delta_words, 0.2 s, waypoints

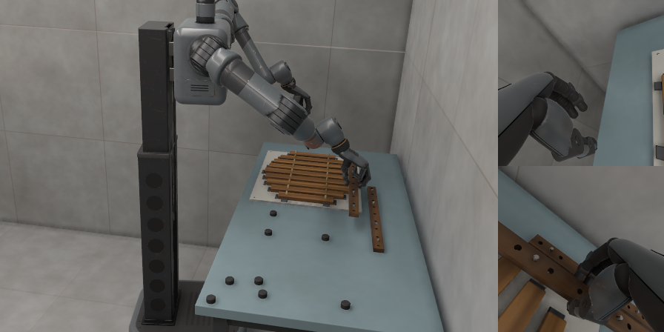R 402 743 1701, 0 100 0, 99 0 -17, 26, tips 17 25 123, 25 68 124, 6 68 125, -14 43 56. L 248 651 2210, -1 100 -1, -87 -1 -50, 40, tips 17 -18 124, 26 -75 124, 6 -75 125, -13 -40 66. Base. Camera 814, 2 38 93, 100 -4 0

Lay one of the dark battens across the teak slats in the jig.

R left 19 up 2 away 48 tipaway 0 close 16t501515496i499493498m500493498r500500500 L right 0 close 1t500500500i500500500m500499500r500500500 B500500500
